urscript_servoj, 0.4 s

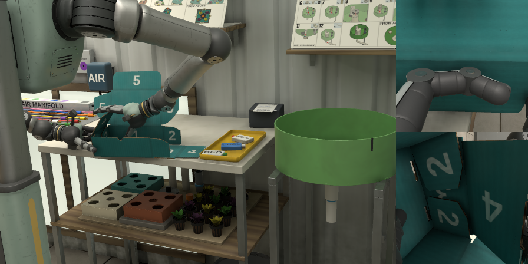R joints 69 37 -110 94 -14 31 50, 439 46 902, -21 88 -42, -5 42 91, 126, tips 0 -72 146, 23 73 147, 0 72 147, -23 68 149. L joints 31 55 -85 97 4 33 124, 426 71 857, 24 -95 -17, -97 -24 -7, 126, tips 0 83 142, 23 22 99, 0 -82 143, -23 -77 146. Torso joints 801. Base. Camera -975 -1035 1371, 85 44 -28, 44 -89 -6
servoj([1.2121, 0.6445, -1.9135, 1.6380, -0.2504, 0.5371, 0.8692]) # right
rq_move(0) # right
set_thumb([0.000, -0.072, 0.146]) # right
set_index([0.023, 0.073, 0.147]) # right
set_middle([0.000, 0.072, 0.147]) # right
set_ring([-0.023, 0.068, 0.149]) # right
servoj([0.5372, 0.9673, -1.4790, 1.6853, 0.0615, 0.5679, 2.1609]) # left
rq_move(0) # left
set_thumb([0.000, 0.083, 0.142]) # left
set_index([0.023, 0.022, 0.099]) # left
set_middle([0.000, -0.082, 0.143]) # left
set_ring([-0.023, -0.077, 0.146]) # left
set_torso([0.801])
set_base([0.000, 0.000, 0.0000])

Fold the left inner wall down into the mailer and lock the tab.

servoj([1.1540, 0.6537, -1.9007, 1.5796, -0.2021, 0.6351, 0.8454]) # right
rq_move(54) # right
set_thumb([0.000, -0.059, 0.145]) # right
set_index([0.023, 0.057, 0.146]) # right
set_middle([0.000, 0.057, 0.146]) # right
set_ring([-0.023, 0.073, 0.147]) # right
servoj([0.5393, 0.9636, -1.4793, 1.6862, 0.0598, 0.5660, 2.1620]) # left
set_thumb([0.000, 0.074, 0.146]) # left
set_middle([0.000, -0.079, 0.145]) # left
set_ring([-0.023, -0.067, 0.150]) # left
